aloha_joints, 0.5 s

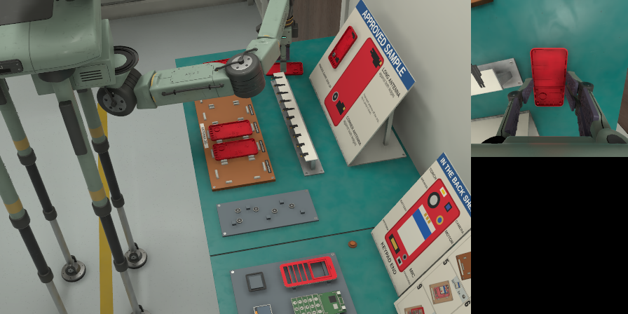R joints 22 100 -84 88 -80 96 -102, 743 209 34, 0 0 -100, 21 98 0, 58. Torso joints 550. Base. Camera 366 -1396 1203, 9 71 -70, 98 -17 -5
[0.391, 1.746, -1.466, 1.528, -1.402, 1.684, -1.779, 0.48, 0.550, 0.000, 0.000, 0.000]

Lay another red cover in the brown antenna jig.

[0.394, 1.729, -1.482, 1.533, -1.417, 1.667, -1.781, 0.48, 0.550, 0.000, 0.000, 0.000]
